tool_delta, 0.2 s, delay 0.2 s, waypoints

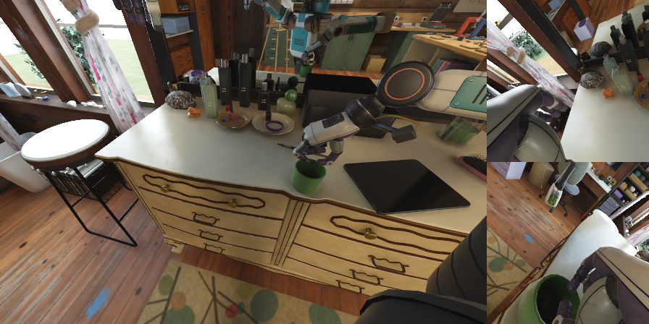R 173 303 319, 0 100 0, -99 0 16, 0, tips 18 33 104, 18 61 105, 7 33 74, -8 29 67, -18 31 59. L -171 24 416, 0 100 0, 51 0 -86, 93, tips 15 10 122, 21 -103 119, 4 -105 123, -13 -106 119, -28 -102 98. Camera 1263, 0 68 73, 100 0 0

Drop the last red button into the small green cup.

R498518445500498501515t499489501i499512501m499503511r500499507l500501510 L500500500
